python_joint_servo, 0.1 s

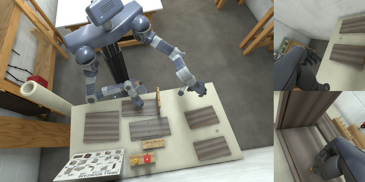R joints 51 29 -115 106 -7 -77 68, 382 -39 839, 0 0 -100, 100 6 0, 7, tips 15 31 125, 16 62 126, 7 43 74, -10 40 66, -21 39 59. L joints 26 71 -50 77 19 -106 44, 614 268 1118, -9 16 -98, -87 -49 0, 62, tips 15 -8 124, 21 -85 126, 4 -85 125, -12 -86 121, -27 -88 109. Torso joints 652. Base. Camera 745 -202 2031, -37 16 -91, 55 83 -8
right.servo_j([0.895, 0.512, -2.002, 1.855, -0.130, -1.345, 1.180])
right.gripper.move(0.007)
right.move_thumb(0.015, 0.031, 0.125)
right.move_index(0.016, 0.062, 0.126)
right.move_middle(0.007, 0.043, 0.074)
right.move_ring(-0.010, 0.040, 0.066)
right.move_little(-0.021, 0.039, 0.059)
left.servo_j([0.459, 1.239, -0.874, 1.336, 0.328, -1.855, 0.760])
left.gripper.move(0.062)
left.move_thumb(0.015, -0.008, 0.124)
left.move_index(0.021, -0.085, 0.126)
left.move_middle(0.004, -0.085, 0.125)
left.move_ring(-0.012, -0.086, 0.121)
left.move_little(-0.027, -0.088, 0.109)
torso.move(0.652)
base.move(0.000, 0.000, 0.000)

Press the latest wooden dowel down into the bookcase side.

right.servo_j([0.890, 0.511, -1.991, 1.852, -0.128, -1.343, 1.175])
right.gripper.move(0.006)
right.move_index(0.015, 0.062, 0.126)
right.move_middle(0.007, 0.043, 0.075)
right.move_ring(-0.010, 0.040, 0.065)
left.move_thumb(0.015, -0.007, 0.125)
left.move_middle(0.004, -0.086, 0.125)
left.move_little(-0.028, -0.088, 0.109)
